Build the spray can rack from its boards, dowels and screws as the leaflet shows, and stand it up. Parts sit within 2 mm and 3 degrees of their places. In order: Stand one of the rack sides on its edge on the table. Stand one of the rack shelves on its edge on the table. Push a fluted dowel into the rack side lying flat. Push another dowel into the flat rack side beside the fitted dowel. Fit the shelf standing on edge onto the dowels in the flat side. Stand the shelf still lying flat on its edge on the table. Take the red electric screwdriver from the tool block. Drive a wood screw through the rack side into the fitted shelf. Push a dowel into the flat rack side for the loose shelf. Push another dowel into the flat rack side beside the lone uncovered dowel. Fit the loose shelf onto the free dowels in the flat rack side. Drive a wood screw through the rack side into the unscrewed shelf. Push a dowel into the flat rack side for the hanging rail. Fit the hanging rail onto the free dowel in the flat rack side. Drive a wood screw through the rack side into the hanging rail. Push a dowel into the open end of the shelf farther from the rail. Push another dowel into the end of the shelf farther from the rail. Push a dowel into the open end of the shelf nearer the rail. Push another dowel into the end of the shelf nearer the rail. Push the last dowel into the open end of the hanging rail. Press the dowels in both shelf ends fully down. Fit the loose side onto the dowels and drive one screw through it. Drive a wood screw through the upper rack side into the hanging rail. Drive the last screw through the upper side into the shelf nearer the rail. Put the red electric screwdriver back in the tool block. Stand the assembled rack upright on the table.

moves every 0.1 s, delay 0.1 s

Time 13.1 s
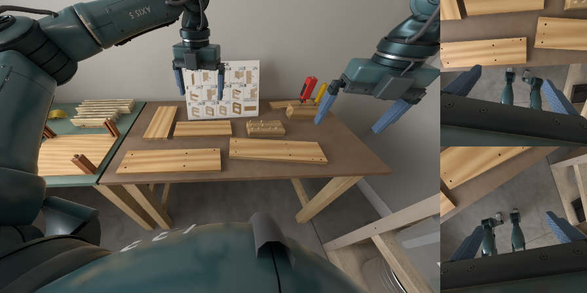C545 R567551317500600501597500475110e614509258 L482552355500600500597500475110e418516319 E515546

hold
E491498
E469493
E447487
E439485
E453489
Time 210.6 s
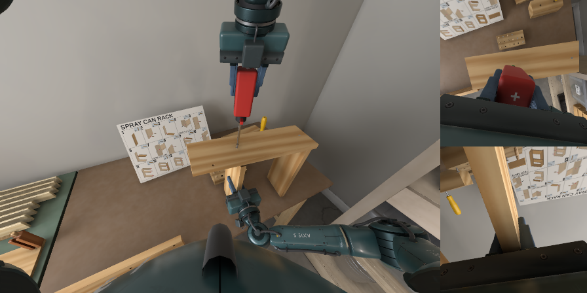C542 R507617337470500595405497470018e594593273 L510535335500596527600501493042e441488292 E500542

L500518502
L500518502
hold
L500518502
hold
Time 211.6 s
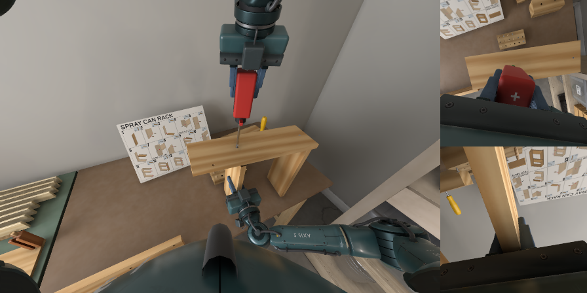C542 R507617337470500595405497470018e594593273 L510536335500596527600502494042e441488292 E500542

hold
L500517502
L500517502
L500517502
L500517502
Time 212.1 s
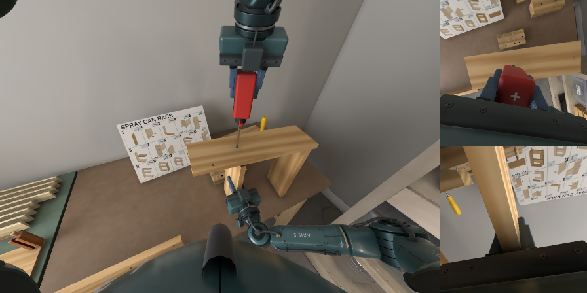C542 R507617337470500595405497470018e594593273 L510536335500596527600502494042e441488292 E500542

L500517502
hold
hold
hold
hold
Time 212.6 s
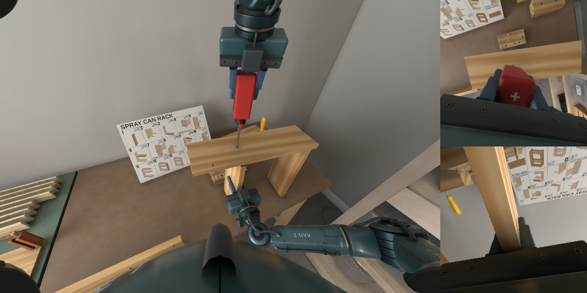C542 R507617337470500595405497470018e594593273 L510537335500596527600502494042e441488292 E500542

hold
hold
hold
L500515503
L501515504
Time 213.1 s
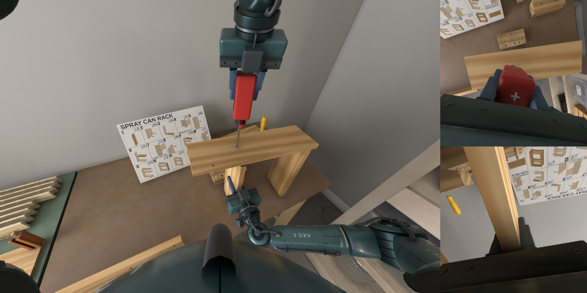C542 R507617337470500595405497470018e594593273 L510537335500596527600502494042e441488292 E500542

hold
L500515503
hold
hold
L500514502
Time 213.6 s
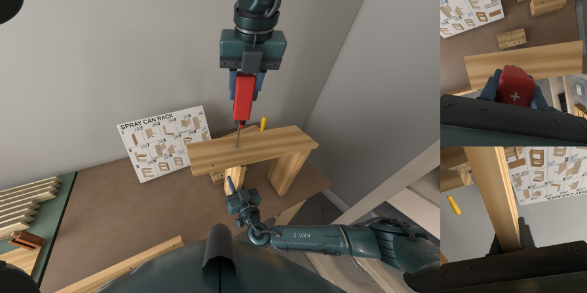C542 R507617337470500595405497470018e594593273 L510538335500597526600502494042e441489292 E500542

L500514502
L499514502
Le500501502
hold
L500514502
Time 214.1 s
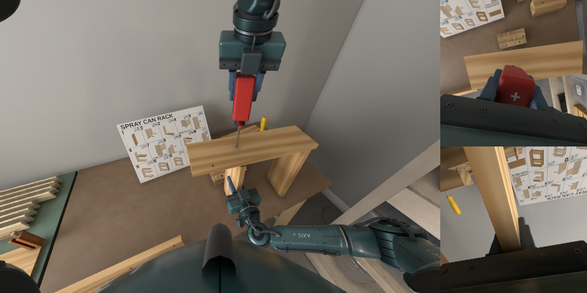C542 R507617337470500595405497470018e594593273 L510538335500597526600501494042e441488292 E500542

L500514502
L500515502
hold
L500515502
hold
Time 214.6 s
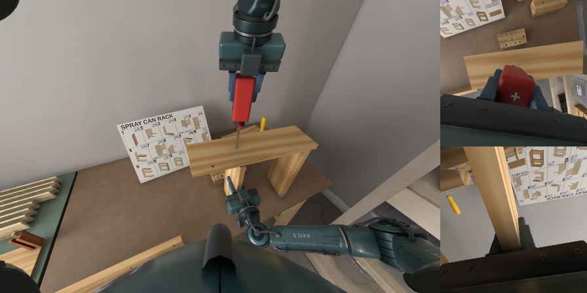C542 R507617337470500595405497470018e594593273 L510538335500597526600502495042e441488292 E500542

L499515502
hold
R502506501
hold
L500515502
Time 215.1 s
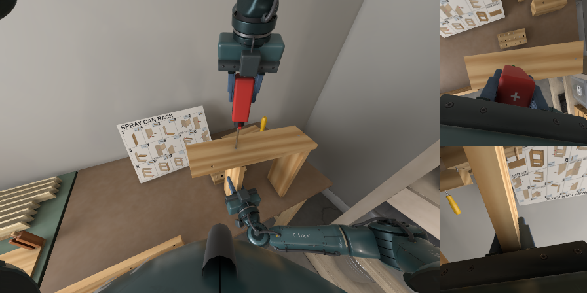C542 R507617337470500595405498470018e594593273 L509539335500597526600502495042e440488292 E500542

R502506501498500498500
L500515502
hold
L500515503
L500516503
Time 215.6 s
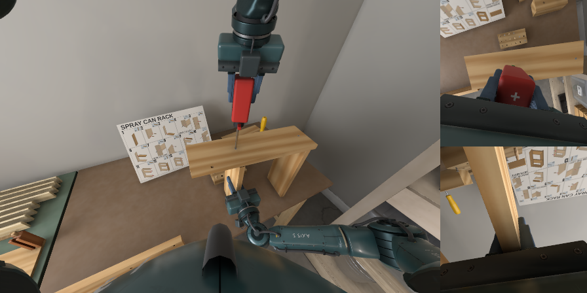C542 R507617337470500595405498470018e594593273 L509539335500596526600502495042e440488292 E500542

hold
L500516502
hold
L500516502
hold
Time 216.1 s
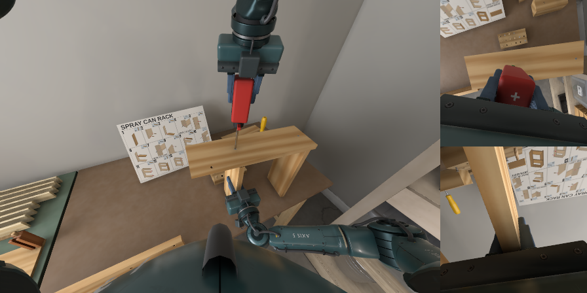C542 R506617337470500595405498470018e594593273 L509539335500596526600502495042e440488292 E500542

L500516503
L500516503
hold
L500516502
L500516502
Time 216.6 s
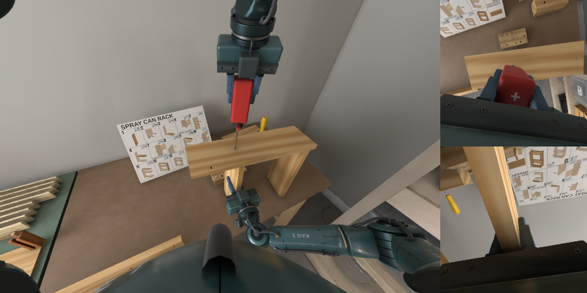C542 R506617337470500595405498470018e593593273 L509539335500597526600502495042e440488292 E500542

hold
L500517503
hold
L500517503
L500517502
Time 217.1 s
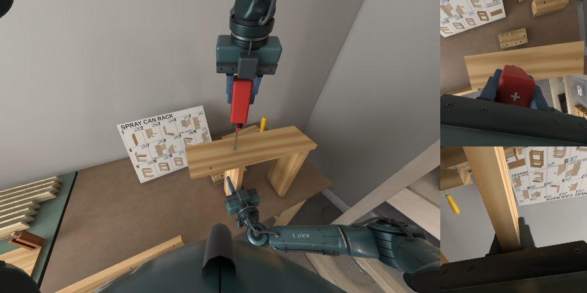C542 R506617337470500595405499470018e593593273 L509540335500597526600501495042e439488292 E500542

hold
hold
hold
hold
hold
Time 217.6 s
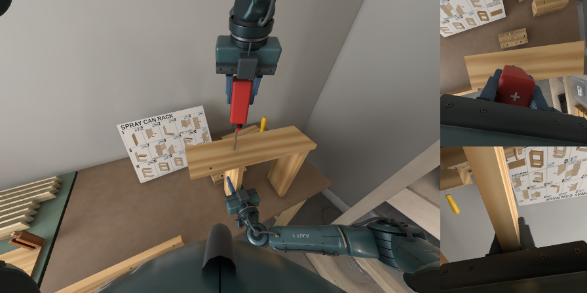C542 R506617337470500595405499470018e593593273 L508540334500596526600501495042e439488292 E500542

hold
hold
hold
L500509502499502501500
L500501501500501500500
L500490500
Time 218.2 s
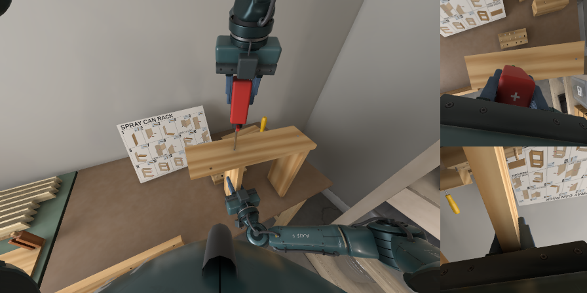C542 R506617336470500595405499470018e593593273 L508540334500597526600501495042e439488292 E500542

L498479500500500500500
L486476500
L471481499500499500500e476491490
L456487499e462493489
L449490499500499500500e455497489
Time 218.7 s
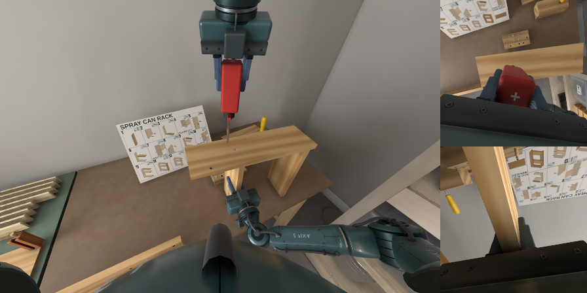C542 R506617336470500595405499470018e594593273 L500531334500596526600501496042e434485289 E500542

L447492499500499500500e453501488
L447493499500498500500e455504486
L446493499e456506484
L446493499499499500500e458508483
L446492499499499500500e460509482
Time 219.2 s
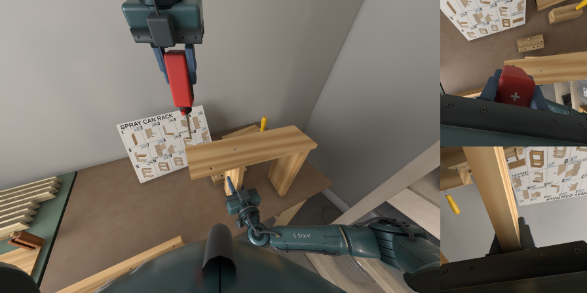C542 R506617336470500595405499470018e594593273 L472527333500596527600501497042e410486282 E500542

L446492499e463511482
L447493499500499500500e466512481
L449493499e469513481
L454493499500499500500e474512483
L460494499e479511486
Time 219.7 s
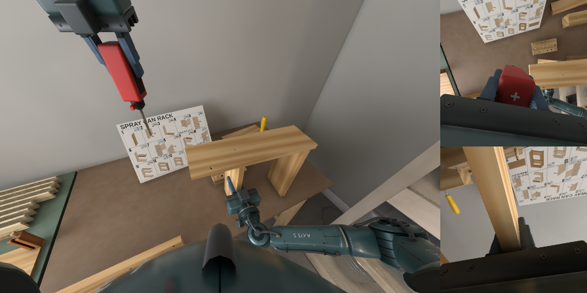C542 R507617336470500595405499470018e594593273 L445523332500596526600500499042e391492272 E500542

L468495500500499500500e485509489
L475496500e489507492
L483497500499499500500e493504495
L490498500e496502497
L496499501e499500498
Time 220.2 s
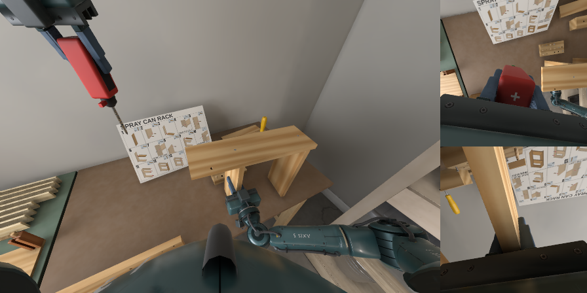C542 R507617336470500595405499470018e594593273 L431521332500597526600500500042e383497267 E500542

hold
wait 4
L501500500
hold
hold
hold
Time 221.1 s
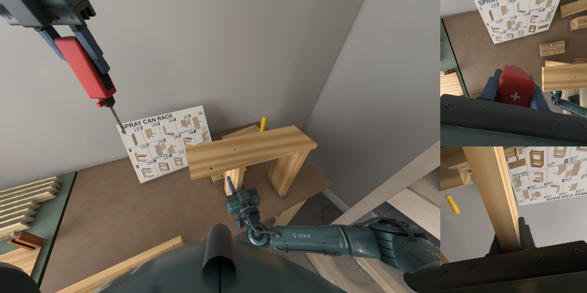C542 R507617336470500595405499470018e594593273 L430521332500597526600500500042e383497267 E500542

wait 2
R501495500499500500500
R500483500499500503500
R502463501496501511500
R504448501495501519500e513486504
R507445502495501523500
R508449503496500523500
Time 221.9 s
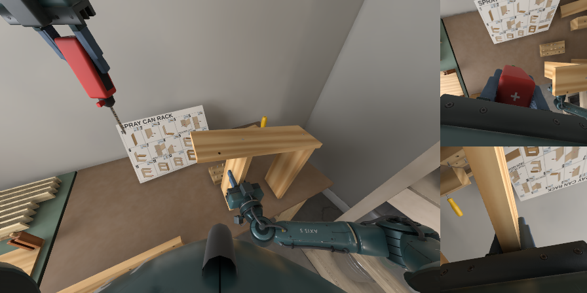C542 R508605336470503595406480471018e597590273 L430521332500597525600500500042e383497266 E500542

R509455503495500523500
R508460503495500524500
R508467502495501524500
R509474502495500524500
R509482502494500523500e508495495
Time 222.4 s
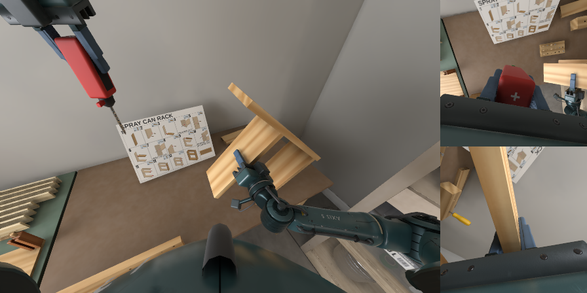C542 R512584338470501595428434478018e602585272 L430521332500597526600500500042e383497266 E500542

R509488503494501523500e507497495
R509492502494501523500
R509494502494500523500
R509494502493500523500
R509494502493501523500
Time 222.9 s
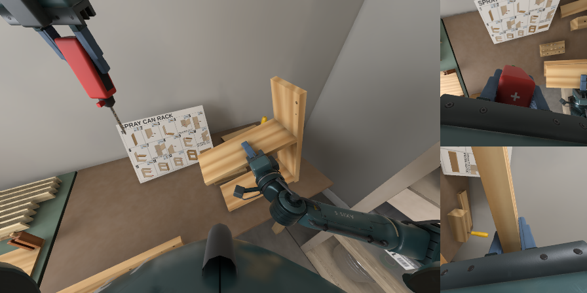C542 R517579339469501595468406490019e606585267 L430522332500597525600500500042e383497266 E500542

R509494501493501524500
R508494501494501524500
R509494502494501524500
R509494502493501525500e503501492
R509495502492500526500e504500492
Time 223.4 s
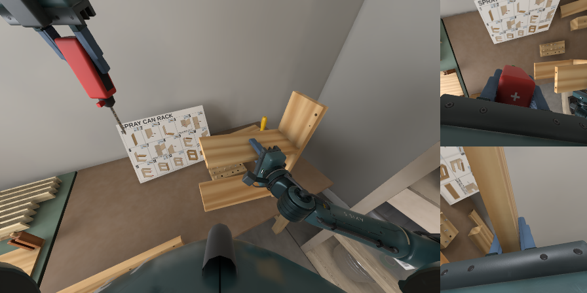C542 R522577341470500595520402507018e608587260 L430522332500597525600500500042e383497266 E500542

R509496502493500525500e503502491
R509499502493501524500e501505488
R509504502493501525500e499507486
R508510501492500526500
R509517501492500526500
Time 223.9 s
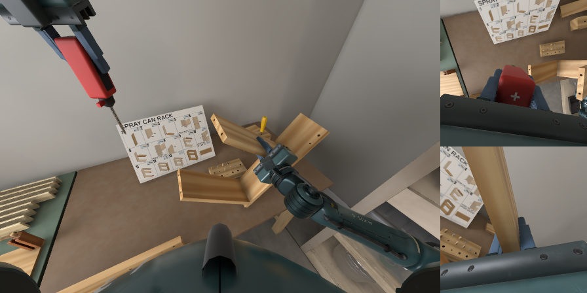C542 R526577342470500595559421519018e608589255 L430521332500597526600500500042e383497266 E500542

R509525501491501526500
R509531501491501527500
R508538501491500527500
R508541501492500527500e479522468
R508545501492501525500
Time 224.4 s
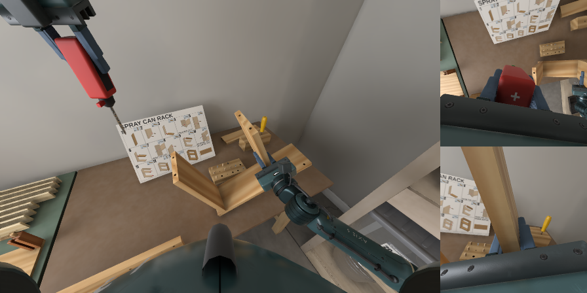C542 R530592344470500595587460528018e604598242 L430522332500597525600500500042e383497266 E500542

R507544501492501523500
R506542500493500520500
R504536500494501518500
R502526499496501512500
R501515499498501505527
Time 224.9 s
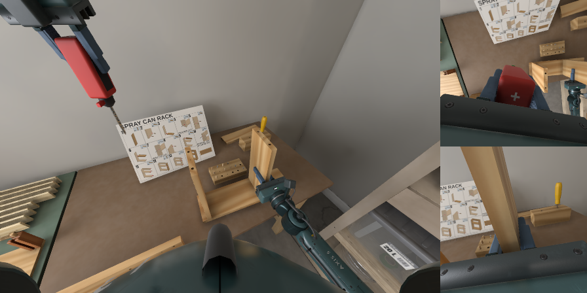C542 R534614345469499595595496531018e581611223 L430521332500597525600500500042e383497266 E500542

R500507499499501502500
hold
hold
hold
hold
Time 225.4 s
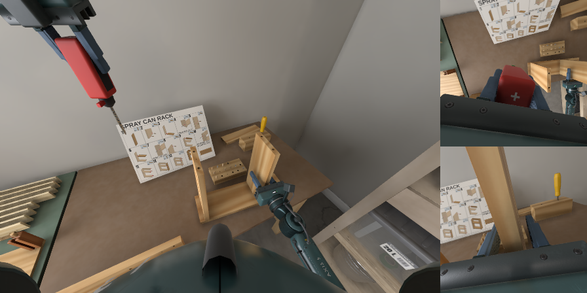C542 R534618345470500595595501530045e570614220 L430521332500597526600500500042e383497266 E500542

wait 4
R499500500
hold
hold
hold
R504500489
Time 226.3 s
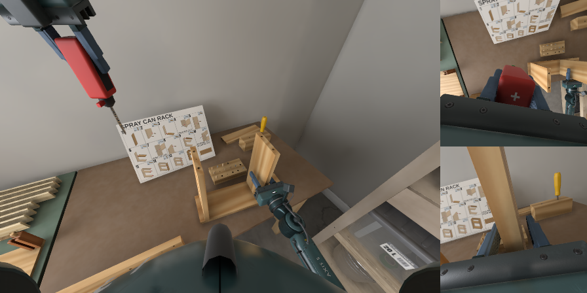C542 R534619345470500595595501530045e570614220 L430521332500597526600500500042e383497266 E500542

R507500476e487496471
R512500460e477491455
R513499454e474486450
R510499467e488488466
Re505494488
